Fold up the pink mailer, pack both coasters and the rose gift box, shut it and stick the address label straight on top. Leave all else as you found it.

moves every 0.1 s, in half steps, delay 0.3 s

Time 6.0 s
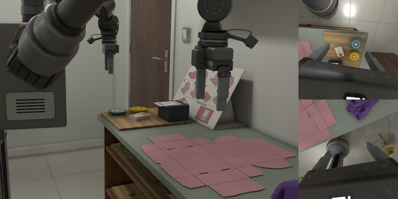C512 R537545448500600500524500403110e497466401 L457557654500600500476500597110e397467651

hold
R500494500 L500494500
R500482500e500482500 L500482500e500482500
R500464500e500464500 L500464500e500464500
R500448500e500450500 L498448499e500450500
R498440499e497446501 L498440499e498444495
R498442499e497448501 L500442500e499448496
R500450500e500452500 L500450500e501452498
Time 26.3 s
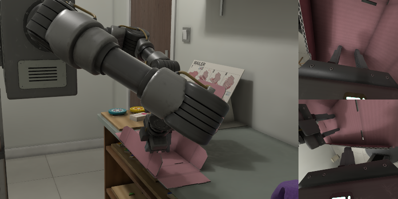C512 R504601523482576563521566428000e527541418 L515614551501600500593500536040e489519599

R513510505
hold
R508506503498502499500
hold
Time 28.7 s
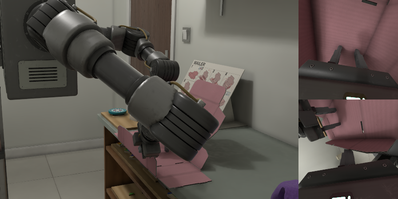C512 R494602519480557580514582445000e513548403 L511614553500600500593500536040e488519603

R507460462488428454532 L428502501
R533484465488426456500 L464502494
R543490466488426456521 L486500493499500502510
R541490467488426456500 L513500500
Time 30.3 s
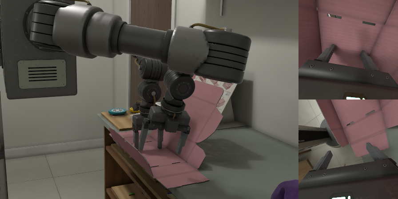C512 R512593498480597516596516524106e539515429 L503614558500600500593500536080e486517609

R500532506505498487500e499514508
R500564513510498476500e495538509
R499586516514498467500
R506578519515500469497
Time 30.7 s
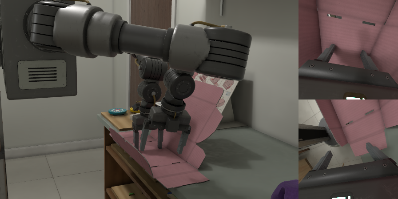C512 R512594498482597517596514524106e539515430 L503614558500600500593500536080e486517609

R530546529513508481500
R558510539511516498500
R568488549509524505503
R553486548508526507505
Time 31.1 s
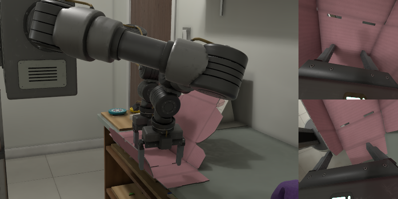C512 R513608502500597525597494524103e537526431 L503614558500600500593500536080e486517609

R527492551504528501500
R504498550501528498500
R489500545500526500500
R490500528502524507500
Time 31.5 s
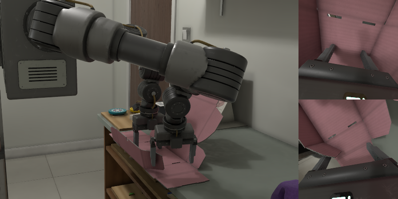C512 R523606510501596530600496509108e538526433 L503614558500600500593500536080e486517609

R518502498500512517500
R551508469500500525500
R577512455501480522500e492478438
R581512460506468513500e493482458
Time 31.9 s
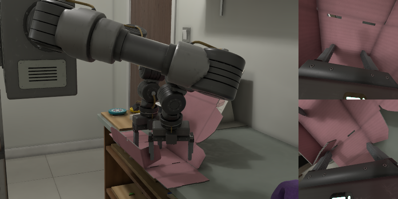C512 R523606515500596529600502495108e539527439 L503614558500600500593500536080e486517609

R576508488511458506500
R557508511513454505500
R523502519511456504500
R487498508506460500500
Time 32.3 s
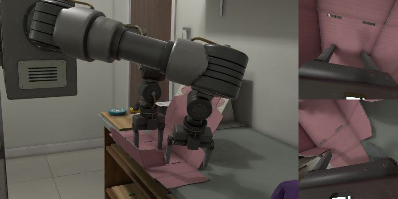C512 R536608509487594530599510512108e538524431 L503614558500600500593500536080e486517609

R447494488504464493500
R424496476503466486491
R415500482495470477500
R422502505486478472477
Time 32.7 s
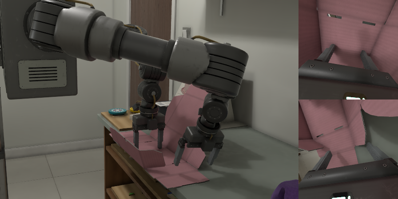C512 R535608511478593531592509538109e539523433 L503614558500600500593500536080e486517609

R447494539476492471500e526484610
R469484566471506473486e530460665
R482480576470514481500e522438687
R482484572474516491506e505444669
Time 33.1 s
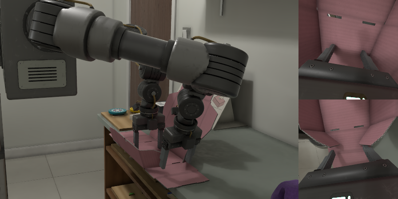C512 R521607512492598520586497550078e540523438 L503614558500600500593500536080e486517609

R479498562478514497500e493454644
R475510555482512498519e483474623
R479522543e482492589
R483530532496504501510
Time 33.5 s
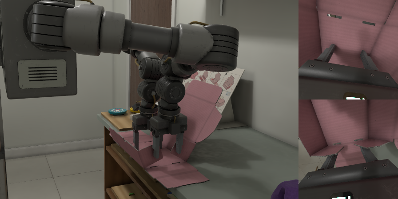C512 R517604523500600505590498544076e542513469 L503614558500600500593500536080e486517609

R488538521
R494544513
R497544508
R499540504 L497506501500500500506
